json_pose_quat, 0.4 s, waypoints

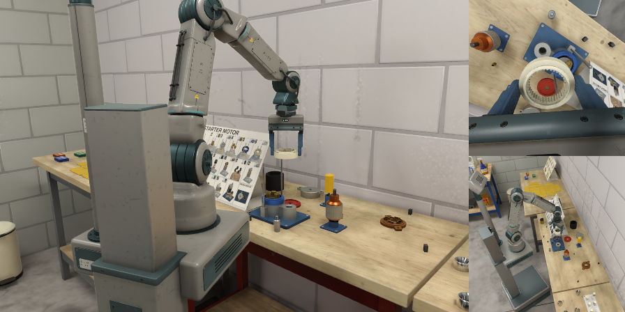R 431 -159 235, 0 0 -100, -21 98 0, 77. Base. Camera -725 -473 500, 89 39 -22, 39 -92 -3
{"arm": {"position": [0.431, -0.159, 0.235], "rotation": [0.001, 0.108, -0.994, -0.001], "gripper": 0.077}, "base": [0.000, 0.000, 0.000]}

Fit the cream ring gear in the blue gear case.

{"arm": {"position": [0.450, -0.108, 0.194], "rotation": [0.000, 0.108, -0.994, -0.003], "gripper": 0.067}}
